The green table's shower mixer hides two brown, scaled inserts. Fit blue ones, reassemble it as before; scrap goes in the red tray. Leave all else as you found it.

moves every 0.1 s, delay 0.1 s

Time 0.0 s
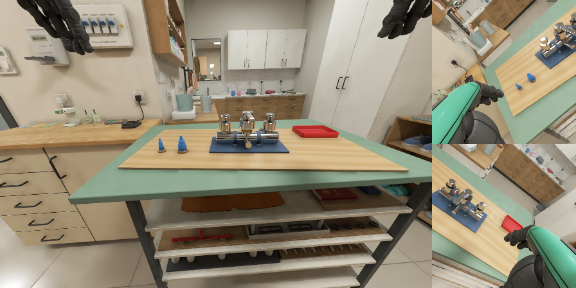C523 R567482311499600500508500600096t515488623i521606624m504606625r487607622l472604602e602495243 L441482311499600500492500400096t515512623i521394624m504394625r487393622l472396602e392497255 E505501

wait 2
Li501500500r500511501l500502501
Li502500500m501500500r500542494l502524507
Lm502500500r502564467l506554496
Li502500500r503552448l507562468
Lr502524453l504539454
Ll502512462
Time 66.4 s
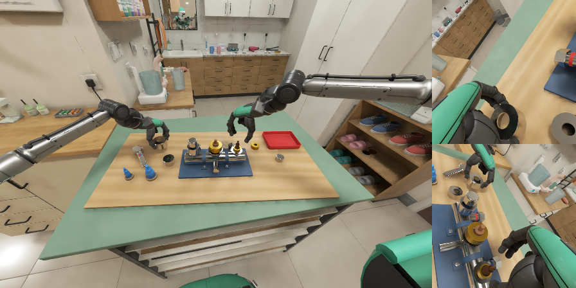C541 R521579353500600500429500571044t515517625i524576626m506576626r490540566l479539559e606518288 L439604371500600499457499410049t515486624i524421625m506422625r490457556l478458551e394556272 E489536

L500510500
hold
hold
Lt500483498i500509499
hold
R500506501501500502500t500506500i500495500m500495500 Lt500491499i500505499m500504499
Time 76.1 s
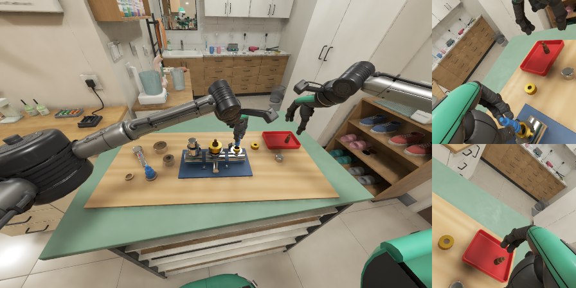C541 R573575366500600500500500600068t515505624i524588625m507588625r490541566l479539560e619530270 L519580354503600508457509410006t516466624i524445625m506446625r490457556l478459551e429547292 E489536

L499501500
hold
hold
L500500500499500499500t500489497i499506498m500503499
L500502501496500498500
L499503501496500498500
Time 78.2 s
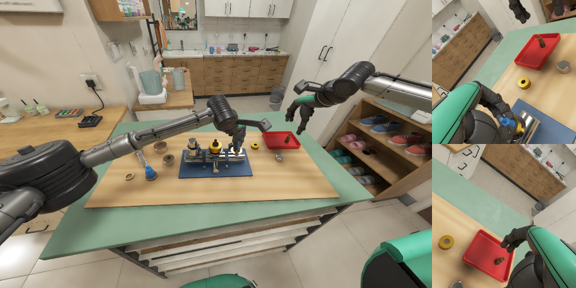C541 R573575366500600500500500600068t515505624i524588625m507588625r490541566l479539560e619530270 L519588354505600504457506410006t515466624i524445625m506446625r490457556l478459551e430551292 E489536

L499501500500501500500t500499500i500500501m500501500
Lt500501500i500499500m500499500
L499501500500501500500t500501500i500498500m500498500
L500501500500502500500t500502500i500498499m500497500
L500500500t500503499i500497499m500496500
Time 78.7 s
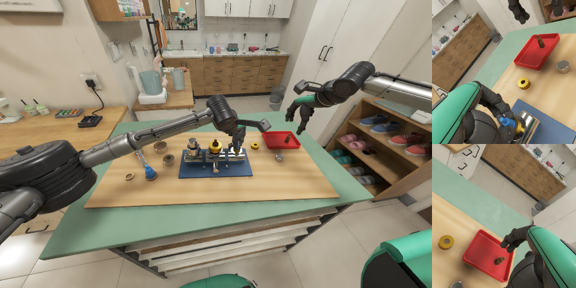C541 R573575366500600500500500600068t515505624i524588625m507588625r490541566l479539560e619530270 L519588354506600504456506410009t515468625i524443626m506445625r490457556l478459551e429551291 E489536

L500495500t500508500i500490500m500486501r500502504l500500502
R499499500 L500488500t500513500i500485500m500479500l500501503
R495497499500502500500 L500479500t500516500i500482500m500480500r500502507l501502506
R489495497500505500500 L498473499t500517500i500483500m500484500l500501503e499485503
R479495495500509500500 L491469498t500510500l500500502
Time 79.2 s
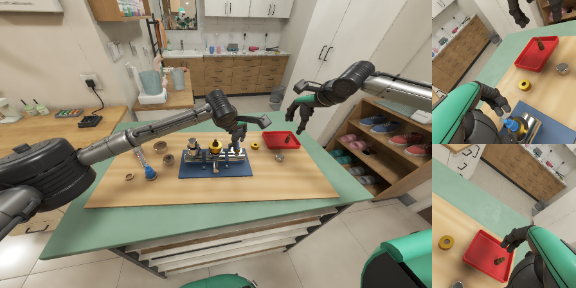C541 R572574366500600500502500600068t515505624i524588625m507588625r490541566l479539560e619529271 L519583354506600504455506411043t515483624i524426625m506423625r490459561l478460555e429548292 E489536

R472496494500514500500 L481470497r500500502l500500502
R466498494500518499500 L466475496499500501500r500500502
R463498493500522499500 L454481494
R462499493500524500500e473474533 L446488492499499501500r500500502l500500502
R462499493500525500500 L444493491499499501500
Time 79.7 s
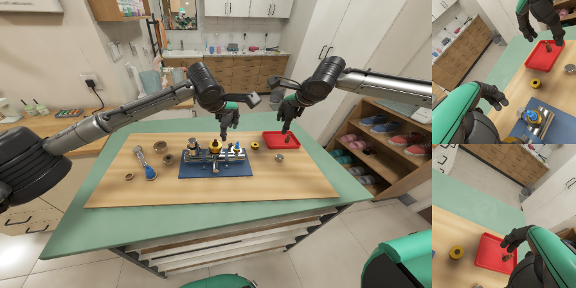C541 R557573363500600500530500595068t515505624i524588625m507588625r490541566l479539560e611520283 L504571352505600504455506411058t515490624i524417625m506417625r490459565l478460558e415544288 E489536

R463499493500525500500 L444496492498499502500e459498479
R463500492500525500500 L445498492l501500501e460497476
R463500493500525500500 L445499492
R463500494500525500500 L445501491499500501500
R462501493500525500500 L444503491498499502500
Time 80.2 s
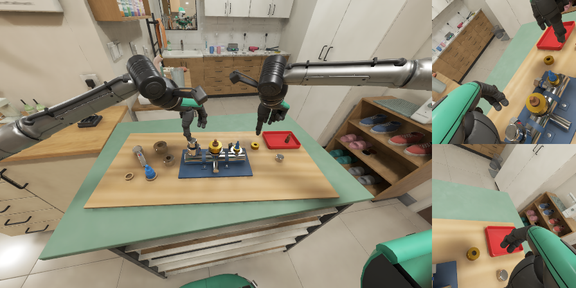C541 R538573359500600500567499574068t515505624i524588625m507588625r490541566l479539560e591511299 L477569348503600503456504410058t515490624i524417625m506417625r490459566l479461560e395544276 E489536

R462500493500525501500 L445503492
R462501493500525501500e452497521 L445504492499500502500
R463501493500525500500e451497517 L446506491499500502500
R463502493500524500500e447492512 L450507492
R464502493500524500500e448491507 L456508493499499501500
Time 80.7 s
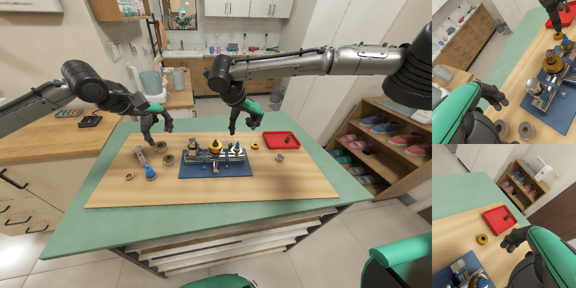C541 R519573356500600500592500538068t515505624i524588625m507588625r490541566l479539560e567509309 L449571344500600501457501410058t515490624i524417625m506417625r490459566l479461560e381545260 E489536

R466502494500524501500e449489502 L468507495499499501500
R468502494500524501500e452492499 L479507497
R473503495500521501500e459498499 L491504498
R478504496500517500500e469507501
R485504497500511500500
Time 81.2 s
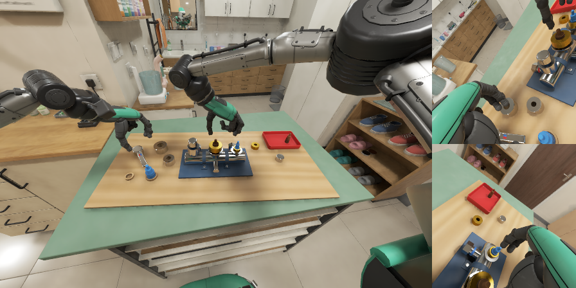C541 R503575353500600500600500500068t515505624i524588625m507588625r490541566l479539560e545507310 L437574342500600500458500409058t515490624i524417625m506417625r490459566l479461560e378545253 E489536

R490504498500507500500
hold
hold
L500500500
hold
R500500500
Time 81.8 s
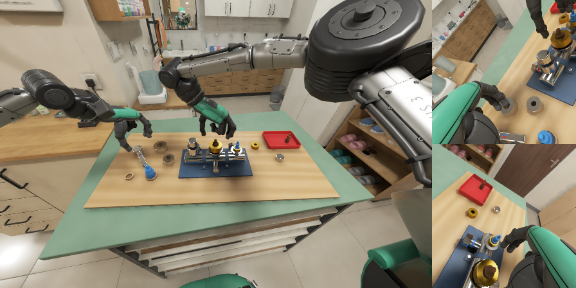C541 R500576353500600500600500491068t515505624i524588625m507588625r490541566l479539560e542509310 L437574342500600500458500409058t515490624i524417625m506417625r490459566l479461560e378545253 E489536

R500510500t500506500i500494500m500494500
R500528499t500512500i500489500m500489500
R500537499t500512500i500488500m500488500
R500532499t500511500i500489500m500489500
R500519500t500503500i500498500m500498500l500500499
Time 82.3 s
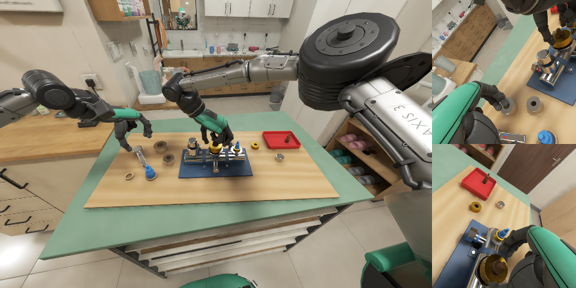C541 R500588352500600500600500491044t515517624i524576625m506576625r490541566l479539560e541515312 L437574342500600500458500409058t515490624i524417625m506417625r490459566l479461560e378545253 E489536

Rt500506499i500498499m500498499r500500498l500500498
Rt501508499m500498499r500500497l500500497
R500500500t501510499i499495500m500495499
Rt500511499i499494500m500494499r500500497l501500497
Rt500512498i499493499r500500497
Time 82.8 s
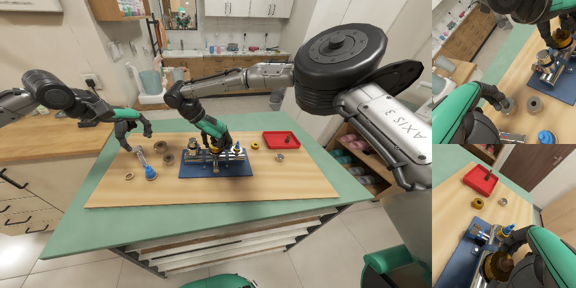C541 R500590352500600500600500491043t515518624i524576625m506575625r491540563l479539557e541516312 L437574342500600500458500409058t515490624i524417625m506417625r490459566l479461560e378545253 E489536

R500500500500492500500t501514498i499492499m500492499l500501498
R500500500500479500500t501516497m500492498r499500497l500501498e507489498
R500500500500463500500t501517497i499492499
R501500500500450500500i499491498m500491497r500501498l500501498e525478495
R501500500500443500500t501518496i499490498r500501498l500501498
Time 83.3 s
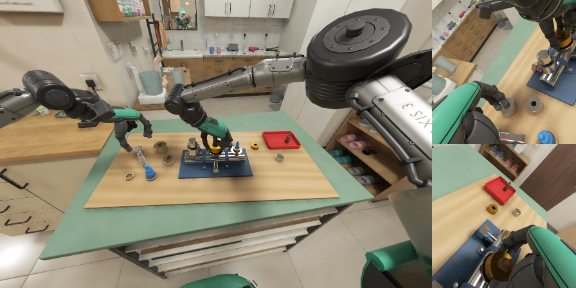C541 R499590352500600500597500526042t515518624i523575626m506575625r490540559l479540554e544512312 L437575342500600500458500409058t515490624i524417625m506417625r490459566l479461560e378545254 E489536

R501500500499440499500e539480492
R500500501499440499500
R500500500500440499500r500501499l500501499
R500500500500440500500e558508491
R500500500499440500500
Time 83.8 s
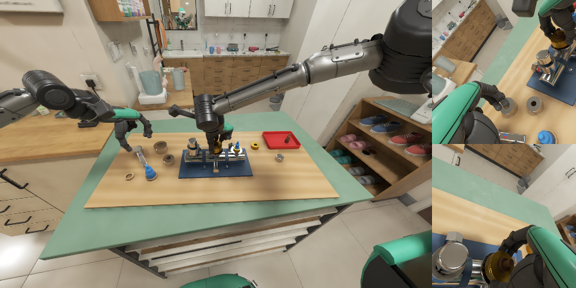C541 R499590353501600500527500596041t515518624i524575625m506574625r490542557l478542552e564504308 L437575342500600500458500409058t515490624i524417625m506417625r490459566l479461560e378545254 E489536

R500500500499443501500t501518497r499501499e554524489
R500499500500447501500
R500500499500452501500
R500500499500456500500
R500500500499460500500
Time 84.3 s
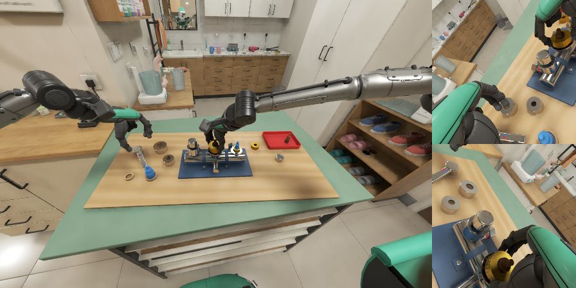C541 R499590353501600500439500580041t515518624i524575625m506575625r489543556l478542551e587513302 L437575342500600500458500409058t515490624i524417625m506417625r490459566l479461560e378545253 E489536

R499499500499461500500
R500499500499461500500
R500499500500459501500
R500499500500457501500
R499499500500451500500
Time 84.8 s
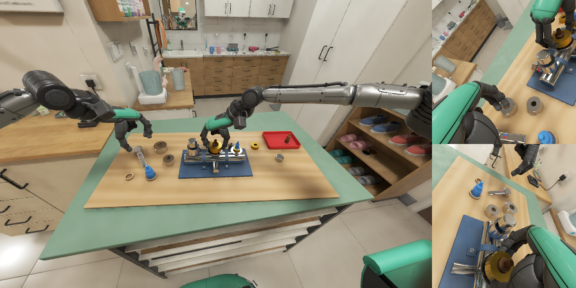C541 R500590353500600500403500523041t514518624i524574625m506575625r489543556l478542551e591522303 L437575342500600500458500409058t515490624i524417625m506417625r490459566l479461560e378545253 E489536

R499499499500444499500e468520519
R499499499500440500500
R499499499500439500500e448511520
R500499499500440500500
R500499499501440499500e437501514
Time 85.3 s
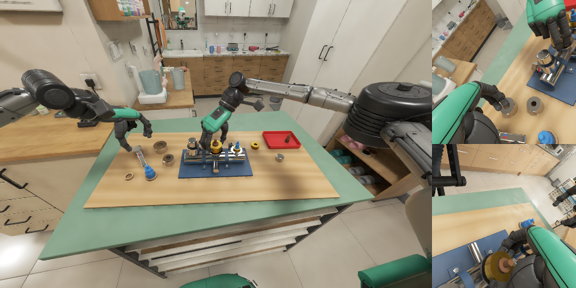C541 R500589352499600500433499426041t515518624i524574625m506574625r489543556l478542551e569533313 L437574342500600500458500409058t515490624i524417625m506417625r490459566l479461560e378545253 E489536

R500499499501439498500
R500498499501441498500
R500498500500450498500e453497498
R500498500501462498500
R500498500501478498500
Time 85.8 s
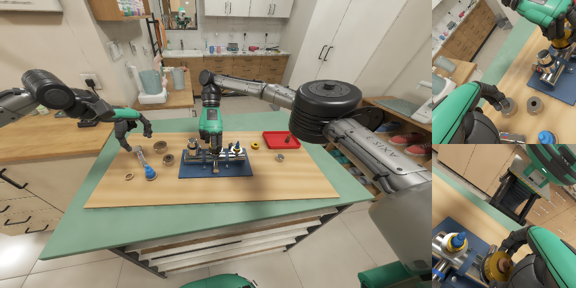C541 R500590352499600499511499401041t516518625i524574625m506574625r489543556l478542551e548533315 L437575342500600500458500409058t515490624i524417625m506417625r490459566l479461560e378545253 E489536

hold
R501499500501498499500
hold
hold
hold
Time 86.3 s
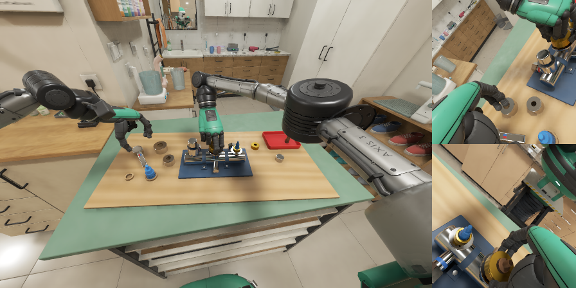C541 R500590352499600499524500403041t516518625i524574625m506574625r489543556l478542551e543532315 L437575342500600500458500409058t515490624i524417625m506417625r490459566l479461560e378545253 E489536

Rt499510498i500496499m500496499
R500499500501502499500t501500500i500499500m500499500
R500499500500504500500t500499500i500501500m500501500
R500499500500509500500t500498500i500502500m500502500
R500500500500523500500t500498500i500502500m500502500
R500500500500538500500t500498500i500503500m500503500e529501502
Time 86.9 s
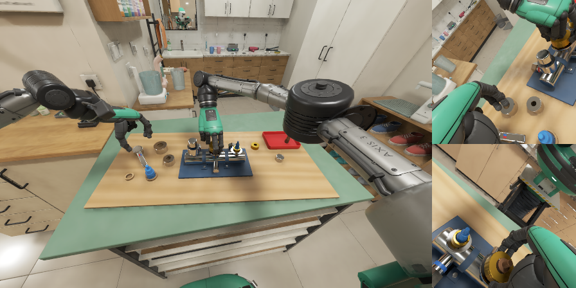C541 R500590352500600500515500401046t516515625i524576625m506576625r489543556l478542551e544533315 L437575342500600500458500409058t515490624i524417625m506417625r490459566l479461560e378545253 E489536

R501500500500550501500t500497500i500503500m500503500
R501500500500556501500m500503500r500499501l500499501e556498497
R501500500500558501500t500499500r500499504l500500503
R501499500500558501500l500499504
R500499500500558502500t500501500r500499507l501498506e560493482
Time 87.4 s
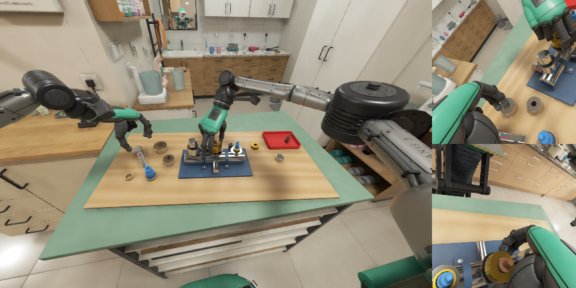C541 R500590353502600500426501433052t515512625i524580625m506580625r490542559l478541554e571533313 L437575342500600500458500409058t515490624i524417625m506417625r490459566l479461560e378545253 E489536

R500499500501559502500
R500500499501559501500r500499504l500500502
R500499499500557502500r500500502l500500502e534474479
R500499499500550502500
R500499499501543502500r500500501
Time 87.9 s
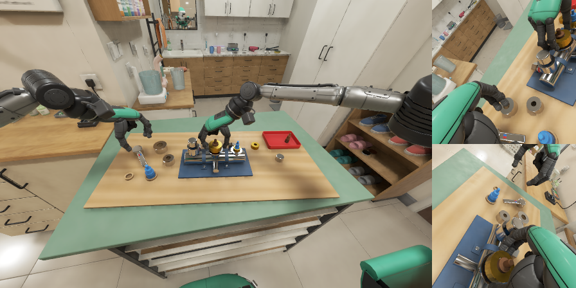C541 R500590353501600499401501515052t516513625i524580625m506580625r490541565l478540558e588526305 L437574342500600500458500409058t515490624i524417625m506417625r490459566l479461560e378545253 E489536

R500500498501539501500
R500500499501537500500e498479495
R500500499500537500500e498496500
R499501499500538500500e497510505
R499499500500544500500e491515510
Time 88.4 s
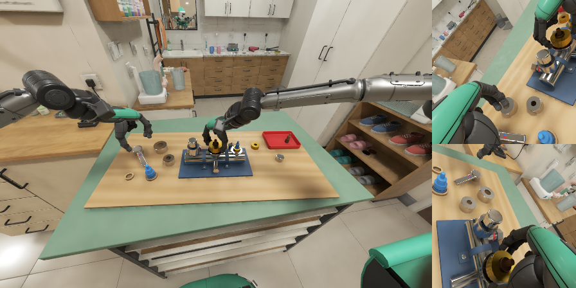C541 R500590353500600500436501577052t516513625i524580625m506580625r490540566l478540559e590517302 L437575342500600500458500409058t515490624i524417625m506417625r490459566l479461560e378545253 E489536

R499500500500552500500
R499500500501557500500e465499518
R499499500501559500500
R499500500501559499500e448495518
R500501499500558499500e446497516
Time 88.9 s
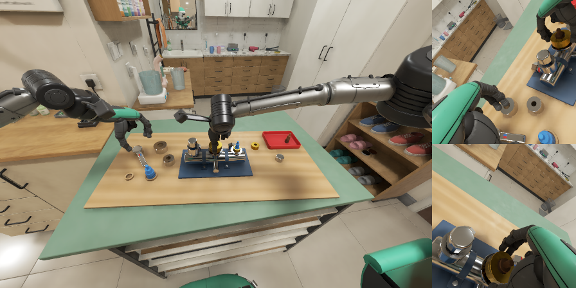C541 R499589353499600500515500599052t516513625i524580625m506580625r490540566l478540559e579518308 L437574342500600500458500409058t515490624i524417625m506417625r490459566l479461560e378545253 E489536

R500500499500558499500e446499512
R500500498499559500500
R500500498499559500500e453508506
R500500498499558500500e454499501
R500499499499551499500e461497498
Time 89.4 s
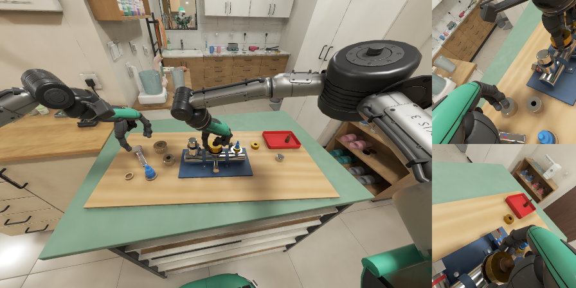C541 R500590352499600500595501531052t516513625i524580625m506580625r490540566l478540559e551519313 L437574342500600500458500409058t515490624i524417625m506417625r490459566l479461560e378545253 E489536

R500499498500542500500
R500500499499526500500
R500500499499511500500
hold
hold
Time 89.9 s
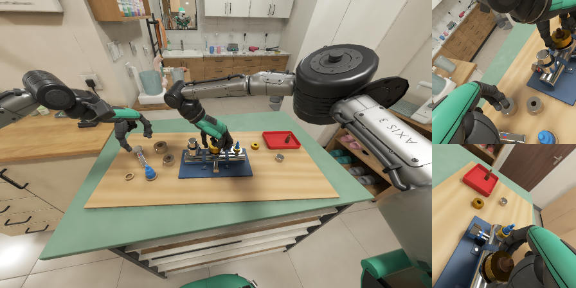C541 R499590352500600500600500491052t516513625i524580625m506580625r490540566l478540559e543521313 L437575342500600500458500409058t515490624i524417625m506417625r490459566l479461560e378545253 E489536

hold
R500500500500501500500t499505500i500496500m500496500
Ri500495500m500495500
Rt500505500i500495500m500495500
R500500500500499500500t500500499i500499500m500495500
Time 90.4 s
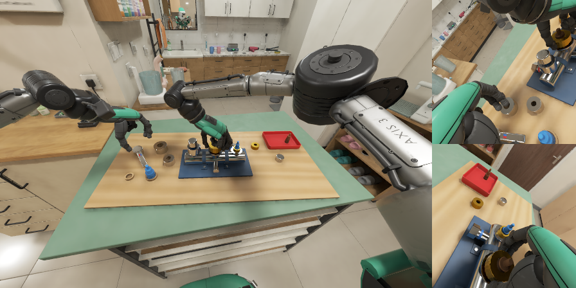C541 R499590352500600500599500490045t515516625i524576625m506576625r490540566l478540559e543521314 L437575342500600500458500409058t515490624i524417625m506417625r490459566l479461560e378545253 E489536

R500500500500498500500t501506499i499497500m500498499
R500499500500494500500t501513498i499494499m500495498r500500497l501500498
R500499500500483500500t501519497i499492499m500493498e507491499
R500499500500469500500t501517497l501501497
R501499500500456500500t501518497i499491499m500491498r500500497e524482497
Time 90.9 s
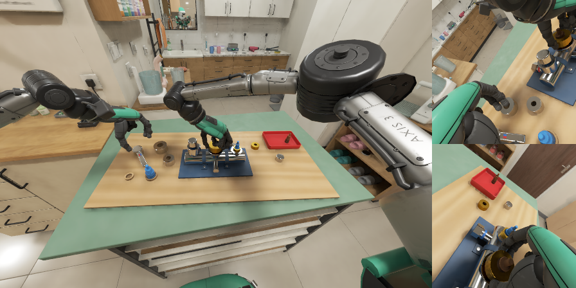C541 R500590352500600499599500513042t515518624i524576625m506576625r490540563l479540557e546518313 L437574342500600500458500409058t515490624i524417625m506417625r490459566l479461560e378545253 E489536

R501499501500446500500t501517497i499490498l501501498
R501499501500442500500r500500497l500500498e537479493
R500499501500441500500r500501497l500500498
R500499500500441499500
R500499500500440500500i499492499r500501497l500501498e552496487
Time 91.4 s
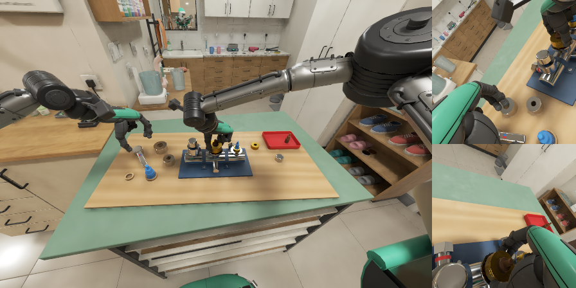C541 R499590353500600500554500584042t515518624i524575625m506575625r490541559l478541554e560511311 L437575342500600500458500409058t515490624i524417625m506417625r490459566l479461560e378545254 E489536

R500499500500440500500
R500499500500441500500e549504483
R499499500500445500500r500501498l500501498
R499499500499448500500
R499499500499453501500
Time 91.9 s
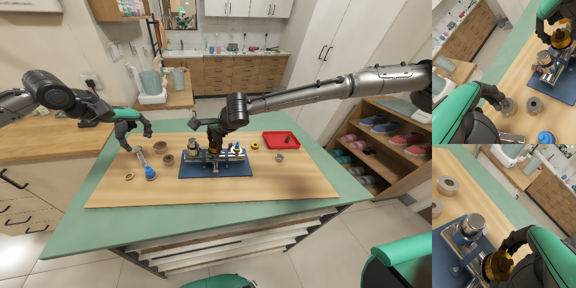C541 R499590353501600500451501587042t515518624i523575625m506575625r490542556l478542551e586513303 L437574342500600500458500409058t515490624i524417625m506417625r490459566l479461560e378545253 E489536

R500499500500457501500
R499499500500460501500
R498499500500460500500e507531504 Le500500500
R499499499500458500500e503541507
R499499499500456500500e495544510
